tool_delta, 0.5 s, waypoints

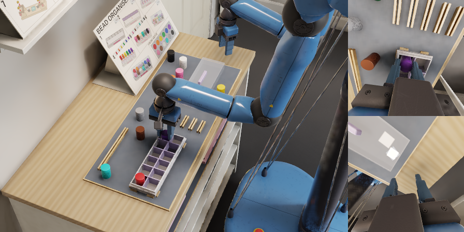R 195 1263 1572, 0 100 0, -37 0 93, 46. L -38 1287 1144, 0 100 0, 92 0 -39, 29. Base. Camera 1344, -1 72 69, 100 1 0

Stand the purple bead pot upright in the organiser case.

R500500500 L500500500500500500517 B500500500
